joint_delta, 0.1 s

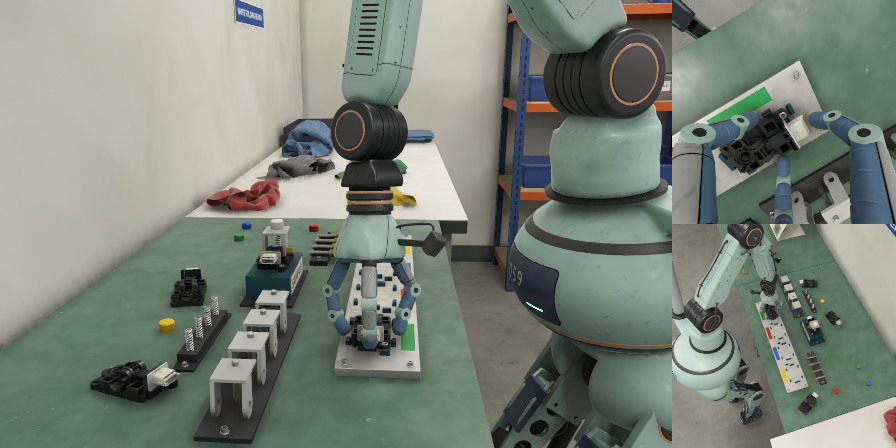R joints -9 30 133 62 11 -69, 331 108 32, 4 20 -98, 96 28 9, 65, tips 0 -42 146, 35 20 146, -35 20 146. Torso joints 278. Base. Camera 471 773 364, -14 -95 -27, -99 15 -2

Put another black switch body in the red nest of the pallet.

R500486503454505547504t500498500i503501500m498502500 B500500500
